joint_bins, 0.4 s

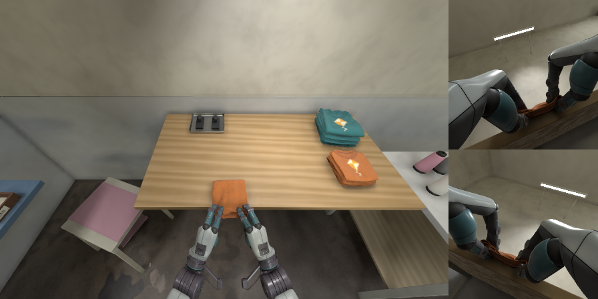R joints -8 14 -17 106 4 42 0, 462 -70 12, 92 34 -18, 17 6 98, 3, tips 22 41 154, 32 62 155, 6 66 155. L joints -6 11 -22 105 6 43 -7, 461 18 12, 93 -33 -17, -16 5 -99, 1, tips 17 -43 154, 25 -65 155, 4 -65 156. Torso joints 490. Base. Head 0 48. Camera 188 0 673, 67 0 -74, 0 -100 0

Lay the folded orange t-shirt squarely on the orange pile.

125 129 129 138 130 114 129 0 128 128 128 128 128 128 128 128 128 125 129 129 139 130 113 128 0 128 128 128 128 128 128 128 128 128 128 128 128 128 128 128
